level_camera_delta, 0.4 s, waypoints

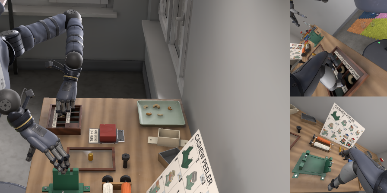R -233 906 1131, 0 100 0, 97 0 -23, 96, tips 15 -12 123, 21 106 124, 4 106 125, -13 107 122, -28 104 102. L -271 1088 1680, 0 100 0, 18 0 98, 15, tips 17 -26 106, 17 -68 108, 7 -43 74, -10 -40 65, -22 -39 59. Base. Camera 1121, 3 51 86, 100 -6 0

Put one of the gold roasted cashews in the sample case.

R499500500 L584473514500499500501t500500500i500499500m500500500r500500501l500500500 B500500500
